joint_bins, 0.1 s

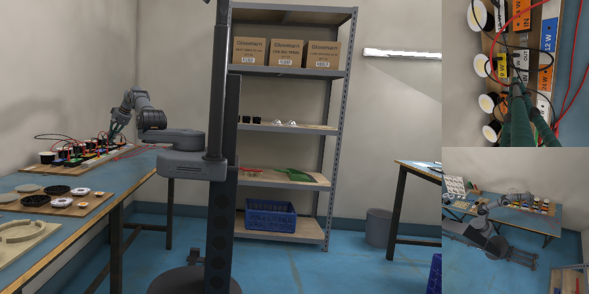R joints -14 76 66 31 3 72 -38, 599 -464 844, 48 -18 -86, -70 -67 -25, 10. Torso joints 630. Base. Camera -139 1271 1124, 5 -99 -16, -100 -6 6

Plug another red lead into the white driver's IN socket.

129 127 129 128 128 127 129 0 128 128 128 128
